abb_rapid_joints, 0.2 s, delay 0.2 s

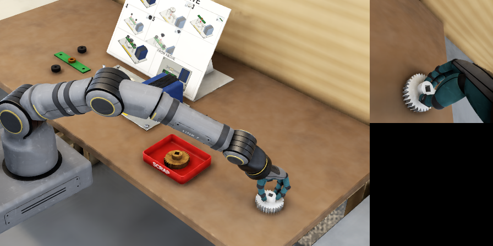R joints 68 57 17 61 15 35 -51, 438 -477 30, 0 0 -100, 93 -37 0, 21, tips 12 22 104, 20 56 105, 5 55 105. Torso joints 536. Base. Camera -503 -1143 1058, 56 58 -58, 73 -68 2
MoveAbsJ [67.5,56.7,16.7,61.1,15.4,35.1,-50.6], vmax, fine, tool0;
g_MoveTo 20.9;
Set_thumb [12.5,22.1,104.0];
Set_index [20.3,56.1,105.5];
Set_middle [5.2,55.2,104.7];
Set_torso [535.9];
Set_base [0.0,0.0,0.0];

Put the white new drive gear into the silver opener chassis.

MoveAbsJ [67.2,51.3,16.4,62.1,15.2,39.3,-48.8], vmax, fine, tool0;
g_MoveTo 5.9;
Set_thumb [14.5,40.4,98.3];
Set_index [18.5,45.1,102.5];
Set_middle [5.1,46.9,101.9];
